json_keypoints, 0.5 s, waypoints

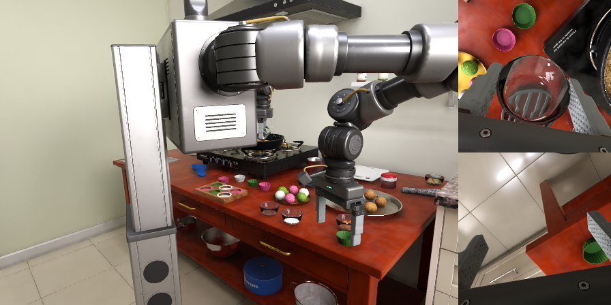R 301 -250 116, 0 0 -100, 0 100 0, 110. L 421 396 250, 3 14 -99, 58 80 13, 70. Base. Camera -141 -766 451, 32 92 -21, 94 -33 -4
{"right": {"points": [300.7, -250.1, 235.9, 301.1, -314.8, 115.8, 301.1, -184.8, 116.1]}, "left": {"points": [416.5, 379.5, 369.2, 446.4, 432.3, 256.4, 394.6, 360.3, 244.5]}, "base": [0.0, 0.0, 0.000]}

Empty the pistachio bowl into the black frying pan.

{"right": {"points": [300.4, -250.1, 236.2, 300.8, -314.8, 116.0, 300.8, -184.8, 116.4]}, "left": {"points": [393.9, 294.0, 301.3, 376.3, 360.3, 193.8, 332.6, 286.3, 189.8]}}
